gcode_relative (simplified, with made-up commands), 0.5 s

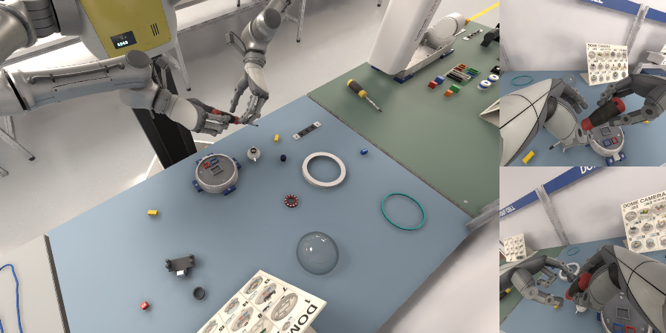R 512 70 207, 0 79 -61, 100 0 1, 26, tips 15 28 134, 25 70 135, 7 70 135, -11 65 132. L 514 125 189, 0 -66 -75, -100 0 0, 44, tips 14 -21 134, 26 -81 135, 7 -81 136, -11 -44 71. Base. Camera 1014 -154 705, -50 31 -81, 57 82 -4

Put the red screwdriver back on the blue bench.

T1 G91 G1 X0.1 Y-0.3 Z0.0 A0.0 B0.0 C0.0 S11.0
T2 G91 G1 X-0.3 Y-11.4 Z-12.6
